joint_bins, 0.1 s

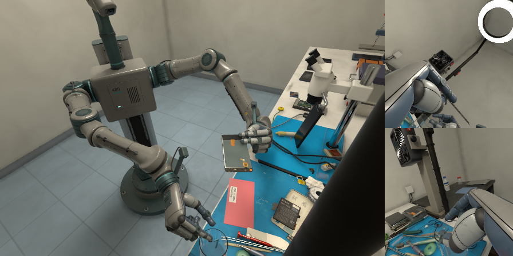R joints 93 -5 83 34 24 37 -65, 836 98 109, 60 60 -53, 79 -55 26, 9, tips 15 28 121, 16 67 123, 7 35 85, -9 31 74, -18 31 67. L joints 123 38 12 68 -108 88 99, 690 273 209, 14 -95 27, -91 -23 -34, 0, tips -1 -53 116, 19 -37 114, 8 -57 125, -8 -29 64, -17 -31 56. Torso joints 566. Camera 1022 18 582, -74 24 -63, 37 93 -7

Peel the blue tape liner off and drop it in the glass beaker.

128 128 128 128 128 128 128 24 128 128 128 128 128 128 128 128 128 128 128 129 128 128 128 128 128 128 128 128 128 128 0 128 128 128 128 128 128 128 128 128 128 128 128 128 128 128 128
